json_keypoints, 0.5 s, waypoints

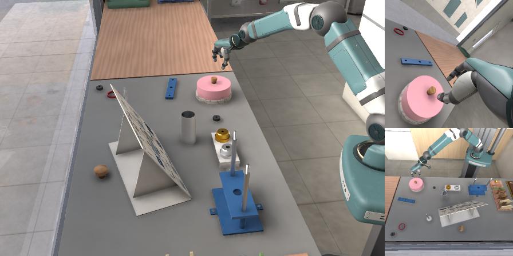R 605 -507 173, 16 -16 -98, 70 -68 22, 25, tips 15 19 125, 15 74 126, 6 44 74. Base. Camera 387 964 873, 18 -80 -57, -98 -22 -1
{"arm": {"points": [585.9, -488.3, 290.4, 588.8, -491.9, 168.5, 620.2, -522.0, 178.3], "thumb": [15.3, 19.4, 124.8], "index": [15.4, 74.3, 125.8], "middle": [6.5, 43.6, 74.1]}, "base": [0.0, 0.0, 0.000]}

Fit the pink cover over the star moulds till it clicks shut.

{"done": true}
